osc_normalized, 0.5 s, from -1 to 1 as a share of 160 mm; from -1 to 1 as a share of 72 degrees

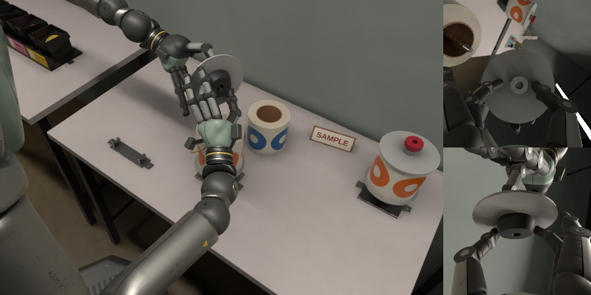R 505 7 1147, 40 82 42, -73 1 68, 56, tips 0 -39 145, 23 77 145, 0 35 146, -23 84 143. L 504 50 1146, 44 -86 -24, 50 1 87, 48, tips 0 34 145, 23 -102 129, 0 -32 146, -23 -101 131. Base. Camera 216 -582 1682, 30 59 -75, 90 -45 0

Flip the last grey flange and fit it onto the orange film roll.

[0.000, 0.000, 0.000, 0.000, 0.000, 0.000, 0.34, 0.000, 0.000, 0.000, 0.000, 0.000, 0.000, 0.000, 0.000, 0.000, 0.000, 0.000, 0.000, 0.001, -0.003, 0.001, -0.007, 0.001, 0.000, 0.63, 0.000, -0.077, 0.000, 0.000, 0.000, 0.000, 0.000, 0.074, 0.000, 0.000, 0.000, 0.000, 0.000, 0.000, 0.000]
